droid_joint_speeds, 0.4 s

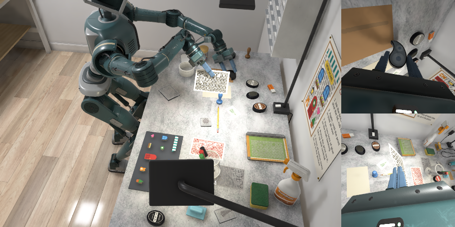R joints 126 53 -112 119 61 -95 -119, 506 -312 236, 61 -48 -63, -19 -86 47, 0. L joints 82 2 -81 51 -103 54 108, 655 -91 64, 41 -46 -79, 72 -37 59, 46. Torso joints 269. Base. Camera 287 -1335 1086, 2 68 -73, 100 -5 -2

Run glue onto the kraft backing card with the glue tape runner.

[0.00, 0.00, 0.00, 0.00, 0.00, 0.00, 0.00, 1.00, -0.01, 0.09, -0.03, 0.18, -0.05, 0.00, 0.12, 0.67, 0.000, 0.000, 0.000, 0.000]
